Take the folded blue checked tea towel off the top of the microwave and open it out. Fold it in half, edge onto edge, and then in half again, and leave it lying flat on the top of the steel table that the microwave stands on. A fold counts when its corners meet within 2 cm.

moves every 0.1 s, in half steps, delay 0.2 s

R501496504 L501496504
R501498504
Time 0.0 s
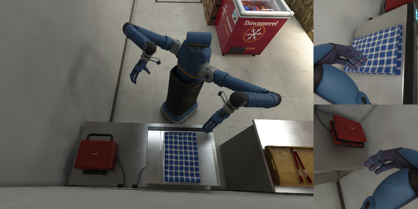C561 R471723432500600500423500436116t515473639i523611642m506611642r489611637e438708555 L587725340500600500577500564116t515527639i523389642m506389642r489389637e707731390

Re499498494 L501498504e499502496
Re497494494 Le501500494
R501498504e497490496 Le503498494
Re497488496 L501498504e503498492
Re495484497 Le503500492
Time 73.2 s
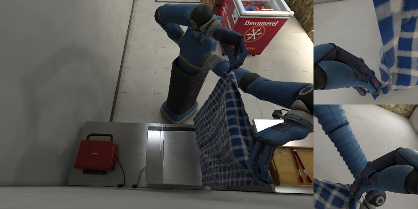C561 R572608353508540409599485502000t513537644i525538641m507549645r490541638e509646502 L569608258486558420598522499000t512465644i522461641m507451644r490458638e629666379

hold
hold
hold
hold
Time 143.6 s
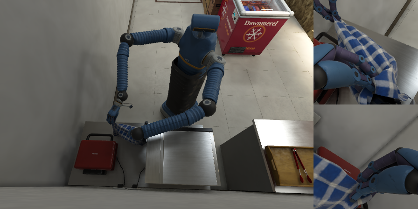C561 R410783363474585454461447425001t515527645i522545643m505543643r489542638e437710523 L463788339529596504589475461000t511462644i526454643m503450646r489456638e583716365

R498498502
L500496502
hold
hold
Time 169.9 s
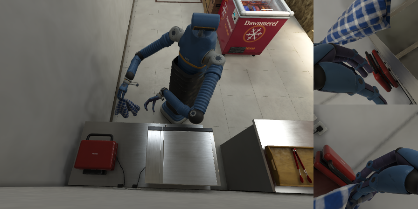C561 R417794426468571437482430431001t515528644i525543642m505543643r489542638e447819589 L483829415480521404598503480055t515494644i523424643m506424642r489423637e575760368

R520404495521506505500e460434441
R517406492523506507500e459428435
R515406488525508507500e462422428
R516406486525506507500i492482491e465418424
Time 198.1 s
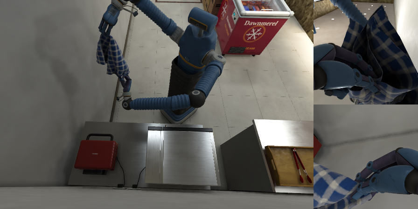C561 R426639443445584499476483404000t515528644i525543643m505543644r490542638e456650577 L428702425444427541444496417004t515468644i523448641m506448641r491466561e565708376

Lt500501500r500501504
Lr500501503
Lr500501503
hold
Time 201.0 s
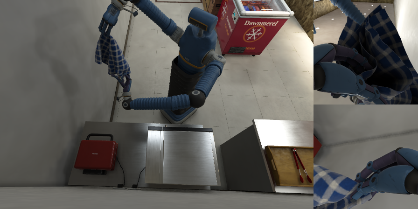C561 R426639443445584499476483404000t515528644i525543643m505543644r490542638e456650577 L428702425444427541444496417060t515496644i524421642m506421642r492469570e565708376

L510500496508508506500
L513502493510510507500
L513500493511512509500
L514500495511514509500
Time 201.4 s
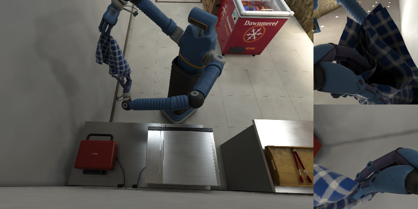C561 R426639443445584499476483404000t515528644i525543643m505543644r490542638e456650577 L429702424447425540441498419060t515496644i524421642m506421642r492469570e563710376

L513502496512514508500
L510500502512514508500
L507502507511516506500
L505500509513516505500
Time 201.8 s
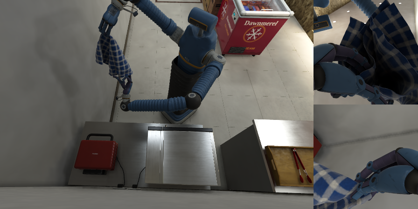C561 R426639443445584499476483404000t515528644i525543643m505543644r490542638e456650577 L432703422457418538433501426060t515496644i524421642m506421642r492469570e560716377

L504500507513514505500e471542513
L505502509513514505500e476558509
L507502507513514505500e473566509
L507502507513514505500e474568510
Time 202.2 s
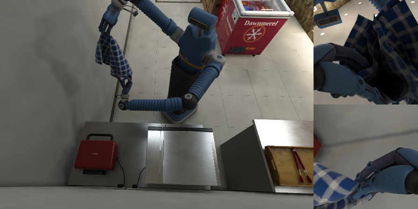C561 R426639443445584498476483404000t515528644i525543643m505543644r490542638e456650577 L433704424464414535425505434060t515496644i524421642m506421642r492469570e555722379

L507500507511516506500e477566513
L507500507511514506500e477558516
L507502507510512505500e477550516
L505500506507508502500
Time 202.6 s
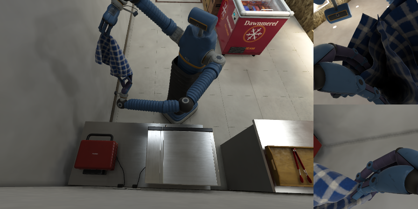C561 R426639443445584499476483404000t515528644i525543643m505543644r490542638e456650577 L434704425471410531418507444060t515496644i524421642m506421642r492469570e552734380

hold
L504496499
hold
hold
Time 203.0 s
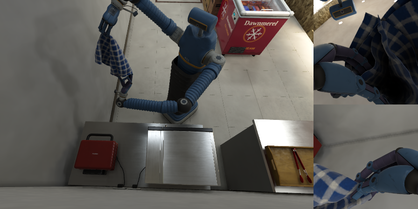C561 R426639443445584498476483404000t515528644i525543643m505543644r490542638e456650577 L434705426473408529415508448060t515496644i524421642m506421642r492469570e550740381

R504496499
hold
hold
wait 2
L506496500
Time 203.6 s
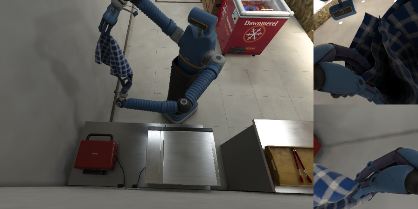C561 R426639443445584499476483404000t515528644i525543643m505543644r490542638e456650577 L434705426473408529415508448060t515496644i524421642m506421642r492469570e550740381

L506494500
hold
hold
hold
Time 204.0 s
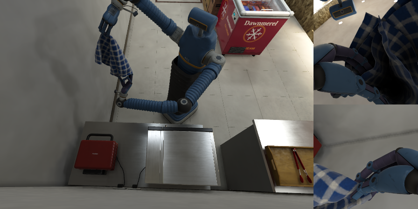C561 R426639443445584498476483404000t515528644i525543643m505543644r490542638e456650577 L434705426473408529415508448060t515496644i524421642m506421642r492469570e550740381

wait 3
L504492499
L504486499
L504482499
L503482500
hold
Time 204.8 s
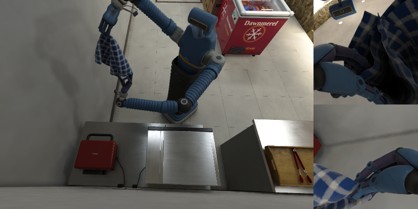C561 R426639443445584499476483404000t515528644i525543643m505543644r490542638e456650577 L434703426473408529415508448060t515496644i524421642m506421642r492469570e550740381

hold
hold
hold
Li500501500
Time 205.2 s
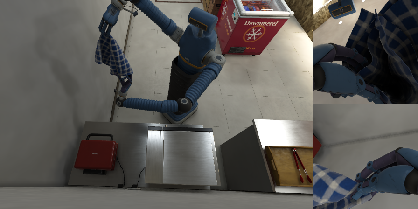C561 R426639443445584498476483404000t515528644i525543643m505543644r490542638e456650577 L434702426473408529415508448060t515496644i524421642m506421642r492469570e550739381

Lt500497500i500504500m500504500
Lt500494500i500508499m500507500
Lt500490501i500510500m500510501
Lt500489501i500511500m500511500
Lt500489500i500511500m500511500
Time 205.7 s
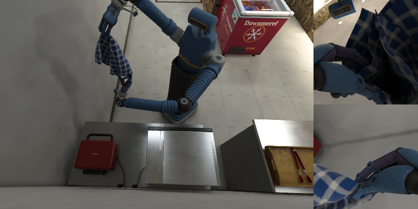C561 R426639443445584498476483404000t515528644i525543643m505543644r490542638e456650577 L434702426473408529415508448050t515492644i524427642m506426642r492469570e550739381

Lt500489500i500505500m500506500
Lt500496500i500505500m500505500
Lt500496500m500504500
Lt500488500i499507498m500506497r500499498
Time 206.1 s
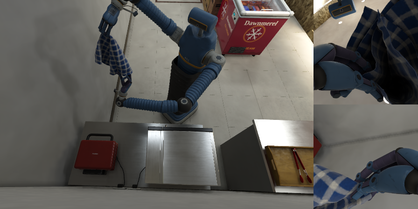C561 R426639443445584498476483404000t515528644i525543643m505543644r490542638e456650577 L434702426473408529415508448025t515478644i524438642m506437642r492469570e550739381

Lt501476499i498511496m499510495r500500496
Lt501475498i498511496m499511495
Lt501488499i499507499m500507499r500500496
L506496500t500495499i500504500m500504501r500499496
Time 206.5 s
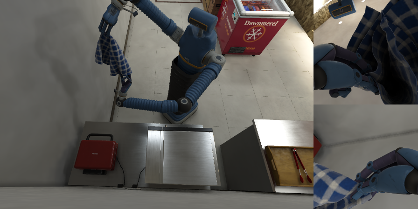C561 R426639443445584498476483404000t515528644i525543643m505543644r490542638e456650577 L434702426473408529415508448002t515463644i523447640m506445639r492468568e550739381

Lt500498499i500503500m500503501
Lt500499499i500502500r500499497
Lt500499500m500502501r500499497
Lt500499500r500498498
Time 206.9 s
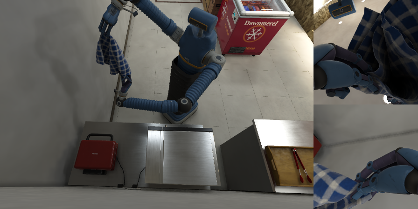C561 R426639443445584498476483404000t515528644i525543643m505543644r490542638e456650577 L434702426473408529415508448002t515465644i523448641m506448641r491468563e550739381

Lt500499500i500502500r500499501
Lt500501500r500500503
Lr500501504
Li500501500r500501504
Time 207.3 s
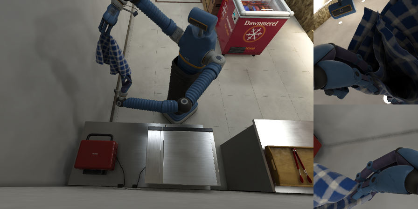C561 R426639443445584498476483404000t515528644i525543643m505543644r490542638e456650577 L434702426473408529415508448003t515466644i523448641m506448642r491466561e550739381

Lr500501503
Lr500501503
hold
hold
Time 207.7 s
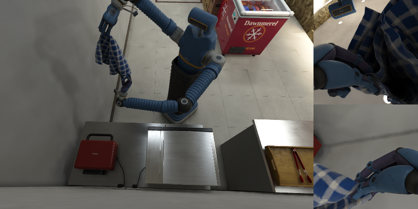C561 R426639443445584498476483404000t515528644i525543643m505543644r490542638e456650577 L434702426473408529415508448004t515468644i523449642m506449642r492467566e550739381

Lr500500501
hold
hold
hold
Lr500500501
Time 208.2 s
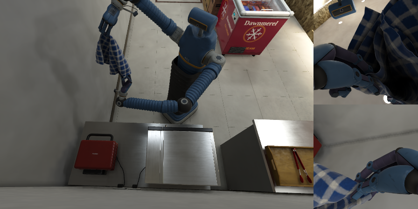C561 R426639443445584499476483404000t515528644i525543643m505543644r490542638e456650577 L434702426473408529415508448004t515468644i523449642m506449642r492468568e550739381

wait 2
L506498500t500501500i500499500m500499500
L508500500t500507500i501494501m500494501
L510500502t500516500i501484501m500484501r500501501
L511498503t500521500i500482500m500481500
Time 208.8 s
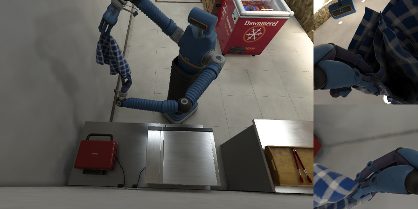C561 R426639443445584498476483404000t515528644i525543643m505543644r490542638e456650577 L435702426473408529415508448005t515468644i523449642m506448642r492468569e550739381

L510496505i500484500m500485500
L510496505
L508496503m500497500
L508496503
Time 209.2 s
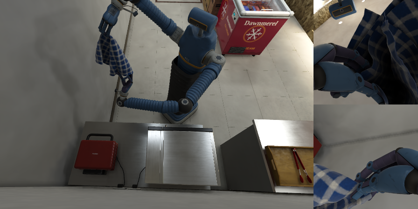C561 R426639443445584499476483404000t515528644i525543643m505543644r490542638e456650577 L436702426473408529415509448042t515487644i524431642m506430642r492469570e551739380

L508496503
L510496505
L510496505
L510494502
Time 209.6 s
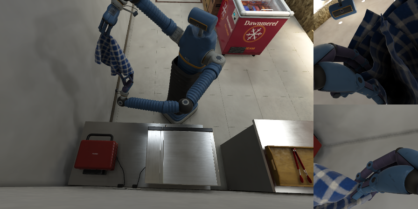C561 R426639443445584498476483404000t515528644i525543643m505543644r490542638e456650577 L437702427473408529415509448048t515490644i524427642m506427642r492469570e552739379

L510494502
L510496502
L508496503
L508496503
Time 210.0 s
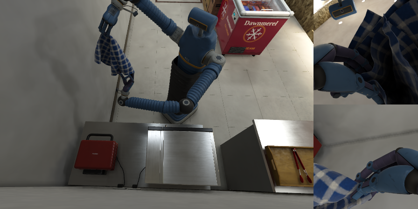C561 R426639443445584498476483404000t515528644i525543643m505543644r490542638e456650577 L438702428473408529415509448048t515490644i524427642m506427642r492469570e553739379

L507496505499496501500
L506498503497492503500
L503498503497486503500
L501498504496480504500
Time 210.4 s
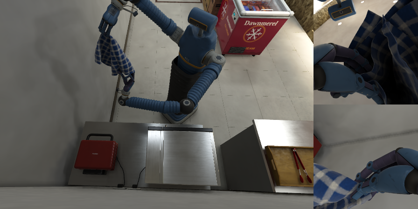C561 R426639443445584499476483404000t515528644i525543643m505543644r490542638e456650577 L439702428473408529416508446048t515490644i524427642m506427642r492469570e554738378

L501498507494474505500
L500498508494470505500
L498498507494468505500
L500500506493468504500
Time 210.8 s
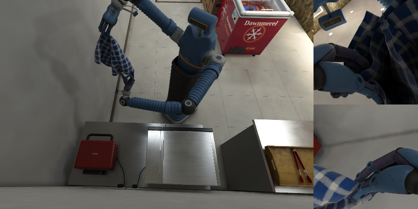C561 R426639443445584499476483404000t515528644i525543643m505543644r490542638e456650577 L438702430471408527426503433048t515490644i524427642m506427642r492469570e556737376

L498500507491470505500
L497500506493470507500
L497500506494468505500
L497498506493468504500
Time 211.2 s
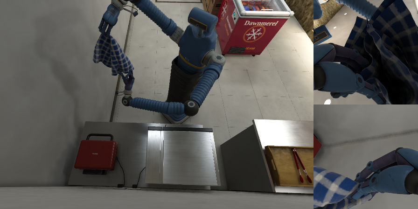C561 R426639443445584499476483404000t515528644i525543643m505543644r490542638e456650577 L437703431469408525443496418048t515490644i524427642m506427642r492469570e561736374

L497498506491468505500e514490492
L496498504493468507500
L496498504494470505500
L496498504494472505500
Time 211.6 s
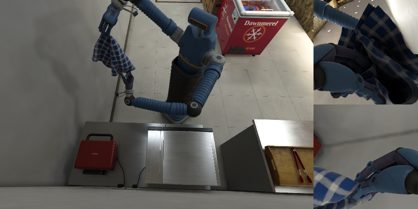C561 R426639443445584499476483404000t515528644i525543643m505543644r490542638e456650577 L435704431468408522465490407048t515490644i524427642m506427642r492469570e565735371

L497498503494476503500
L499498501496480501500
L501498501497486503500
L503498503499492501500
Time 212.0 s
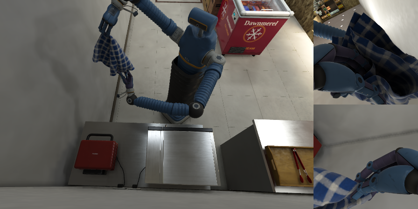C561 R426639443445584499476483404000t515528644i525543643m505543644r490542638e456650577 L434704432467408519485486402048t515490644i524427642m506427642r492469570e568735369

L501496501
hold
hold
hold
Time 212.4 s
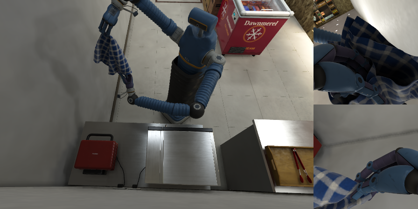C561 R426639443445584499476483404000t515528644i525543643m505543644r490542638e456650577 L433704432466408518490485402048t515490644i524427642m506427642r492469570e570735369

hold
hold
hold
L503498503
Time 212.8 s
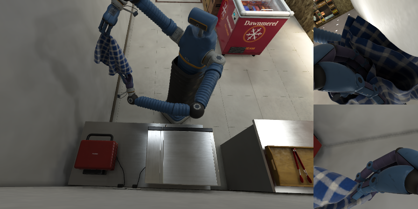C561 R426639443445584499476483404000t515528644i525543643m505543644r490542638e456650577 L433704432466408518490485402048t515490644i524427642m506427642r492469570e570735369

hold
L501496501
hold
hold
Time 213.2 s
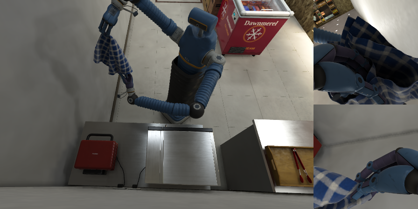C561 R426639443445584499476483404000t515528644i525543643m505543644r490542638e456650577 L433704432466408518490485402048t515490644i524427642m506427642r492469570e569735369

hold
hold
hold
hold
hold
